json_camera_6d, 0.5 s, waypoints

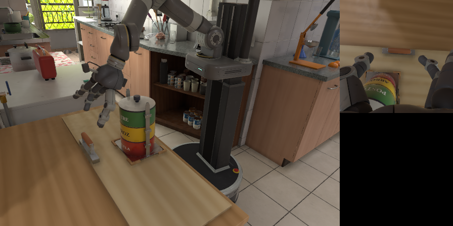R -263 -1 807, -43 89 14, -59 -39 70, 110, tips 0 -68 176, 30 122 159, 0 66 178, -30 125 157. Camera 559, 4 -88 -46
{"arm": {"position": [-0.263, -0.001, 0.807], "rotation": [-0.679, -0.219, -0.700, -0.595, -0.395, 0.700], "gripper": 0.110, "thumb": [0.000, -0.068, 0.176], "index": [0.030, 0.122, 0.159], "middle": [0.000, 0.066, 0.178], "ring": [-0.030, 0.125, 0.157]}}

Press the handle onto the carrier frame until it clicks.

{"arm": {"position": [-0.298, 0.043, 0.824], "rotation": [-0.715, -0.158, -0.681, -0.584, -0.400, 0.706], "gripper": 0.110, "thumb": [0.000, -0.068, 0.176], "index": [0.030, 0.126, 0.156], "middle": [0.000, 0.066, 0.178], "ring": [-0.030, 0.125, 0.157]}}
